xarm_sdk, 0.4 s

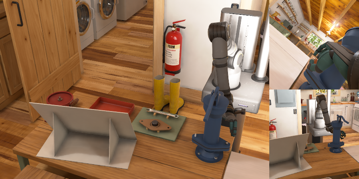R 491 118 108, 66 29 -70, 69 15 71, 9, tips 15 24 91, 15 55 92, 6 36 62. Base. Camera 1649 198 1035, -77 -36 -53, -41 91 -2
arm.set_servo_cartesian([490.8, 117.7, 108.4, 134.5, -5.9, 108.1])
arm.set_gripper_position(92)
arm.move_thumb(14.9, 24.2, 90.6)
arm.move_index(14.7, 54.9, 91.6)
arm.move_middle(5.6, 36.3, 62.1)
base.move(0.0, 0.0, 0.0)

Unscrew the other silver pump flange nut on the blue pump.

arm.set_servo_cartesian([512.1, 122.1, 106.8, 162.4, 4.4, 74.4])
arm.set_gripper_position(99)
arm.move_thumb(15.1, 24.0, 90.7)
arm.move_middle(5.6, 36.4, 62.2)
base.move(0.1, 0.0, 0.0)
